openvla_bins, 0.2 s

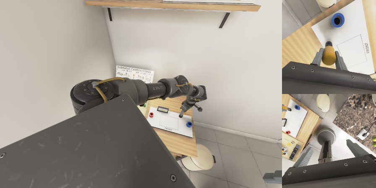R 340 237 189, 0 66 75, 53 64 -56, 110. L 377 159 834, 0 66 75, -83 41 -37, 36. Base. Head 58 49. Camera 835, 0 -66 -75

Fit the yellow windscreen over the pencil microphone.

128 128 128 128 128 128 255 128 128 128 128 128 128 121 128 128 128 128 128
